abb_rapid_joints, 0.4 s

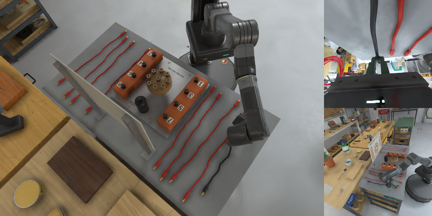R joints 6 64 33 34 112 53, 672 3 41, -42 57 -71, -81 -59 0, 13. Torso joints 342. Base. Camera 970 -370 981, -43 -2 -90, 17 98 -10
MoveAbsJ [5.7,64.3,33.1,34.5,111.8,53.1], vmax, fine, tool0;
g_MoveTo 12.8;
Set_torso [342.4];
Set_base [0.0,0.0,0.0];

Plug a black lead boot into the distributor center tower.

MoveAbsJ [5.6,63.4,34.5,34.0,111.1,53.1], vmax, fine, tool0;
g_MoveTo 0.1;
